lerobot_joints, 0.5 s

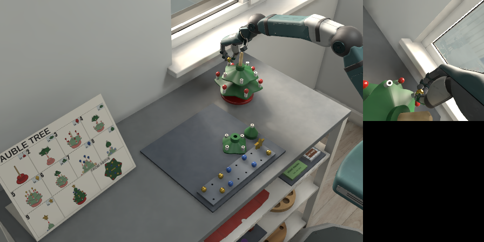R joints 1 40 70 33 -11, 766 -8 154, 1 -12 -99, 99 13 0, 9, tips 16 34 124, 23 59 125, 6 58 125. Torso joints 585. Camera -146 1190 1195, 52 -52 -68, -71 -71 0
{"j1.pos": 1.3, "j2.pos": 39.8, "j3.pos": 69.6, "j4.pos": 33.2, "j5.pos": -11.3, "grip.pos": 10, "thumb_x.pos": 15.7, "thumb_y.pos": 34.0, "thumb_z.pos": 124.1, "index_x.pos": 23.4, "index_y.pos": 58.9, "index_z.pos": 125.2, "middle_x.pos": 6.4, "middle_y.pos": 58.1, "middle_z.pos": 125.1, "t1.pos": 585.2}

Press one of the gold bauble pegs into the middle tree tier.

{"j1.pos": 1.3, "j2.pos": 40.6, "j3.pos": 70.0, "j4.pos": 32.1, "j5.pos": -11.4, "grip.pos": 0, "thumb_x.pos": 16.5, "thumb_y.pos": 60.1, "thumb_z.pos": 113.0, "index_x.pos": 21.4, "index_y.pos": 46.9, "index_z.pos": 120.2, "middle_x.pos": 5.3, "middle_y.pos": 45.1, "middle_z.pos": 119.1, "t1.pos": 585.0}
